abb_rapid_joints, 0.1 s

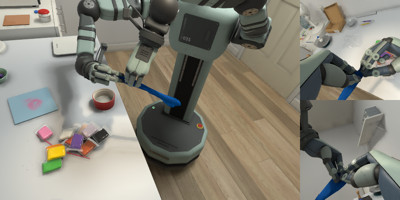R joints 92 51 56 89 -57 -19 -18, 563 -123 265, -3 100 4, 82 0 57, 0, tips 14 34 105, 20 40 104, 4 42 107, -8 36 47. L joints 131 -11 67 56 67 -24 -2, 564 -94 268, -10 -26 -96, -98 -16 15, 0, tips 13 -31 106, 17 -42 105, 4 -41 105, -11 -40 103. Torso joints 610. Camera 950 95 623, -68 -21 -70, -40 91 11
T_ROB_R: MoveAbsJ [92.3,51.2,55.7,89.2,-56.6,-19.1,-17.5], vmax, fine, tool0;
T_ROB_R: g_MoveTo 0.0;
T_ROB_R: Set_thumb [14.5,33.5,104.6];
T_ROB_R: Set_index [19.7,39.9,104.4];
T_ROB_R: Set_middle [4.3,41.5,106.6];
T_ROB_R: Set_ring [-8.2,35.9,46.8];
T_ROB_L: MoveAbsJ [130.8,-11.5,66.6,56.1,67.3,-24.3,-2.1], vmax, fine, tool0;
T_ROB_L: g_MoveTo 0.0;
T_ROB_L: Set_thumb [13.1,-30.6,105.6];
T_ROB_L: Set_index [17.2,-41.6,105.3];
T_ROB_L: Set_middle [4.0,-41.5,105.2];
T_ROB_L: Set_ring [-11.0,-40.1,102.9];
Set_torso [609.7];

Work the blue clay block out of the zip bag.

T_ROB_R: MoveAbsJ [92.3,51.2,55.7,89.2,-56.6,-19.0,-17.5], vmax, fine, tool0;
T_ROB_R: g_MoveTo 4.2;
T_ROB_R: Set_thumb [12.5,29.5,104.6];
T_ROB_R: Set_index [20.7,49.8,105.4];
T_ROB_R: Set_middle [5.3,49.5,105.6];
T_ROB_R: Set_ring [-8.2,34.1,52.5];
T_ROB_L: MoveAbsJ [130.7,-11.5,66.5,56.1,67.3,-24.2,-2.0], vmax, fine, tool0;
T_ROB_L: Set_thumb [16.0,-58.4,93.0];
T_ROB_L: Set_index [16.0,-26.3,98.0];
T_ROB_L: Set_middle [4.2,-35.7,101.9];
T_ROB_L: Set_ring [-10.6,-38.2,102.1];
